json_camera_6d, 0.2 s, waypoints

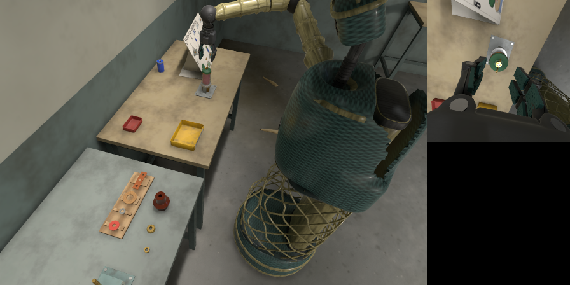R -38 -499 1481, -6 67 74, 96 24 -14, 59. Base. Camera 1014, 5 -67 -74
{"arm": {"position": [-0.038, -0.499, 1.481], "rotation": [0.273, -0.704, 0.656, 0.960, 0.239, -0.143], "gripper": 0.059}, "base": [0.000, 0.000, 0.000]}

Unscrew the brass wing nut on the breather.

{"arm": {"position": [-0.042, -0.467, 1.513], "rotation": [0.275, -0.706, 0.653, 0.960, 0.241, -0.143], "gripper": 0.027}, "base": [0.000, 0.000, -0.001]}
